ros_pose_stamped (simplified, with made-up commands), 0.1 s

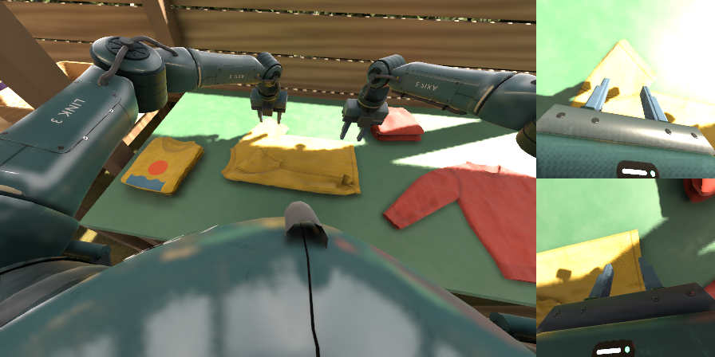R 604 -196 69, 7 0 -100, -2 -100 0, 45. L 659 87 66, 32 0 -95, -1 -100 0, 54. Base. Head 9 54. Camera 101 11 474, 58 9 -81, 15 -99 0
right_pose: {position: {x: 0.6039, y: -0.1957, z: 0.0691}, orientation: {x: -0.999, y: 0.009, z: -0.034, w: 0.002}}
right_gripper: {position: 0.0450}
left_pose: {position: {x: 0.6587, y: 0.0875, z: 0.0659}, orientation: {x: -0.986, y: 0.005, z: -0.164, w: 0.001}}
left_gripper: {position: 0.0539}
base: {forward: 0.0000, left: 0.0000, turn_left: 0.000}
head: {pan: 0.150, tilt: 0.948}

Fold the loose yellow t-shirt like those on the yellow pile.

right_pose: {position: {x: 0.6168, y: -0.1956, z: 0.0560}, orientation: {x: -0.999, y: 0.008, z: -0.047, w: -0.001}}
left_pose: {position: {x: 0.6783, y: 0.0865, z: 0.0538}, orientation: {x: -0.981, y: 0.005, z: -0.192, w: -0.001}}
base: {forward: -0.0002, left: -0.0002, turn_left: 0.000}
head: {pan: 0.149, tilt: 0.947}
